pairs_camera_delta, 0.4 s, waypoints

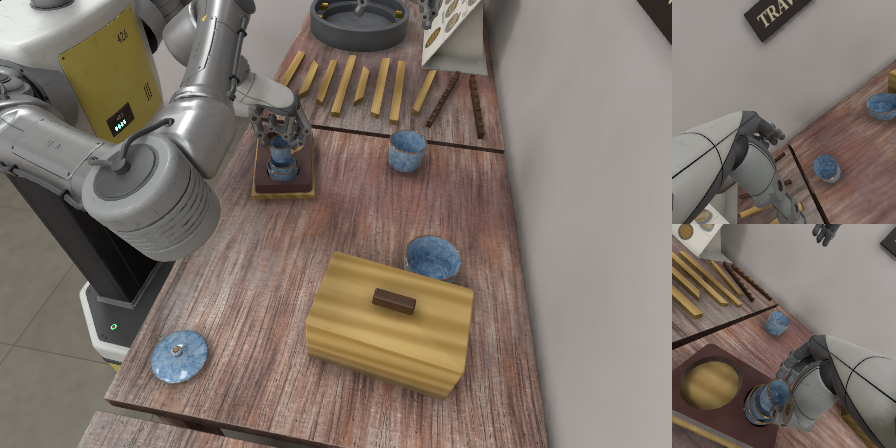R -107 -163 791, -1 65 76, 100 1 0, 37, tips 14 22 134, 26 75 136, 7 76 135, -11 46 60. L 100 -368 720, -3 65 76, -98 -19 12, 104, tips 9 10 133, 25 -112 135, 6 -113 135, -11 -113 131. Camera 608, 3 -65 -76

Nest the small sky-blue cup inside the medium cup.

R: position x=+1 y=+19 z=+20 grip=-15 thumb thumb_x=+2 thumb_y=+8 thumb_z=-1 index index_x=-1 index_y=-5 index_z=-1 middle middle_x=-1 middle_y=-4 middle_z=-1 ring ring_x=+0 ring_y=+1 ring_z=+0 | L: position x=+0 y=+0 z=+0
